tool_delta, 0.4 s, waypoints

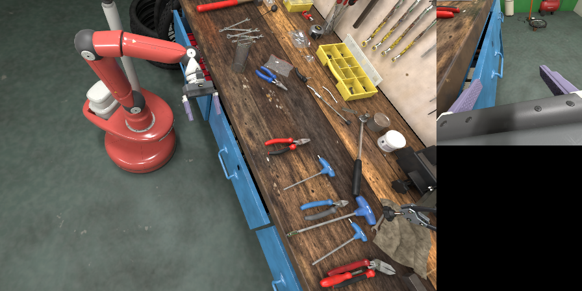R 31 702 469, 31 46 -83, -89 -17 -42, 110. Camera 930, 10 90 43, 99 -12 0

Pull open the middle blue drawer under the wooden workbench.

R503507505504497504479
